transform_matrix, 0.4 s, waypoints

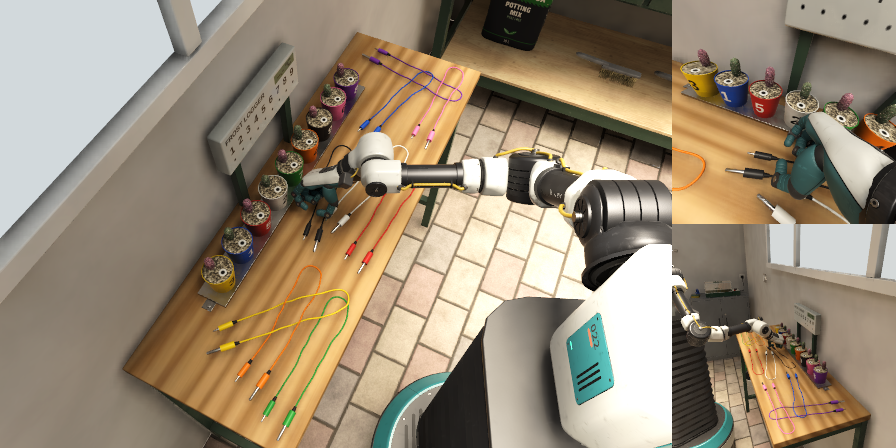R 466 -436 32, 17 40 -90, 92 -39 0, 11, tips 17 29 107, 17 66 108, 6 43 74, -10 40 66, -22 39 60. Base. Camera 363 194 1064, 4 -50 -86, -100 -6 -1
matrix: 0.346 0.922 0.174 0.466 0.829 -0.387 0.403 -0.436 0.439 0.005 -0.899 0.032; gripper: 0.011; thumb: 0.017 0.029 0.107; index: 0.017 0.066 0.108; middle: 0.006 0.043 0.074; ring: -0.010 0.040 0.066; little: -0.022 0.039 0.060
base: 0.000 0.000 0.000

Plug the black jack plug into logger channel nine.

matrix: 0.231 0.967 0.109 0.472 0.869 -0.256 0.424 -0.419 0.438 -0.003 -0.899 0.023; thumb: 0.018 0.028 0.107; index: 0.017 0.065 0.108; middle: 0.006 0.044 0.074; ring: -0.010 0.041 0.066; little: -0.021 0.039 0.060
base: 0.000 0.001 0.000
